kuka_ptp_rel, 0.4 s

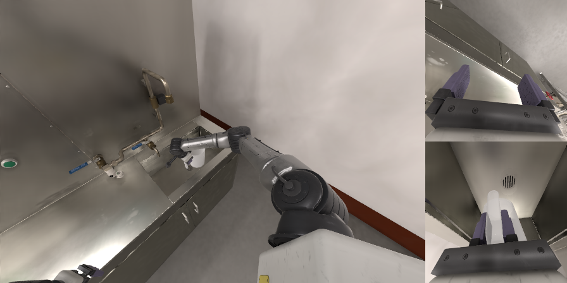R joints 41 56 -58 75 56 -83 129, 495 -515 807, -10 -23 -97, 93 -37 0, 22. L joints 70 27 -80 98 72 -93 69, 513 83 963, 0 0 -100, 0 100 0, 94. Torso joints 383. Base. Head -72 47. Camera 185 -75 1532, 22 -65 -73, -95 -32 0

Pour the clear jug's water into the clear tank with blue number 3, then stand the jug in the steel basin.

R: PTP_REL {A1 -2.46, A2 -6.26, A3 -0.59, A4 -11.27, A5 -2.76, A6 7.21, A7 -3.12}
R: GRIP(0.2)
L: PTP_REL {A1 0.00, A2 -0.08, A3 0.00, A4 -0.08, A5 -0.01, A6 0.02, A7 0.00}
